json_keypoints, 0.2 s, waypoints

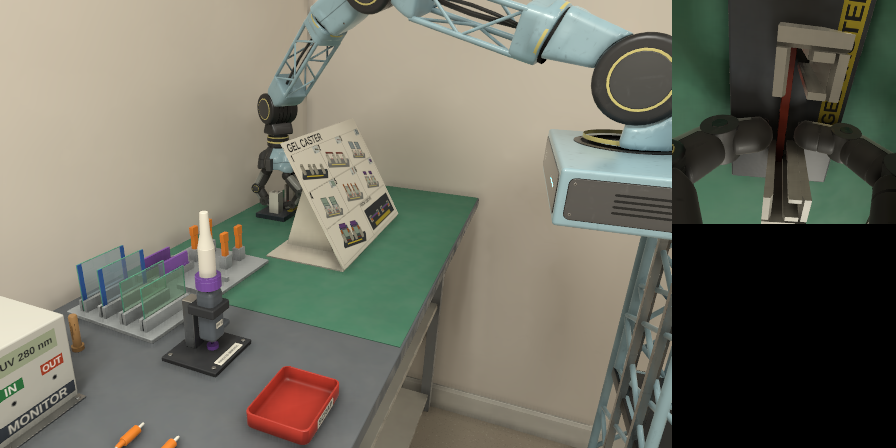R 834 -295 20, 0 -1 -100, -100 0 0, 16, tips 0 -21 158, 30 123 159, 0 18 160, -30 123 158. Base. Camera 245 932 468, 30 -89 -34, -94 -33 3
{"arm": {"points": [834.1, -293.3, 139.5, 851.5, -295.1, 19.4, 815.9, -295.1, 19.6], "thumb": [0.0, -21.0, 157.7], "index": [30.3, 122.8, 158.8], "middle": [0.0, 17.9, 159.8], "ring": [-30.3, 123.5, 158.1]}, "base": [0.0, 0.0, 0.000]}

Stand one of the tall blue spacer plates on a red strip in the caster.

{"arm": {"points": [834.2, -293.4, 168.3, 851.7, -295.2, 48.2, 815.9, -295.1, 48.3], "thumb": [0.0, -20.5, 157.8], "index": [30.3, 125.3, 156.2], "middle": [0.0, 19.0, 160.0], "ring": [-30.3, 124.2, 157.3]}}
